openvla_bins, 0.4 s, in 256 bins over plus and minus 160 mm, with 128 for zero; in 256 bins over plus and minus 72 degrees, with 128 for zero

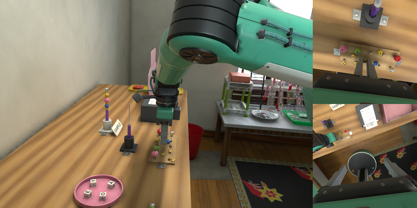R 187 -227 865, -5 94 33, 28 -31 91, 110. L 25 115 798, -4 94 34, 10 -33 94, 12. Base. Camera 414, 5 -94 -33

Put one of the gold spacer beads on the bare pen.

128 128 128 128 128 128 255 105 72 110 128 112 123 19 128 128 128
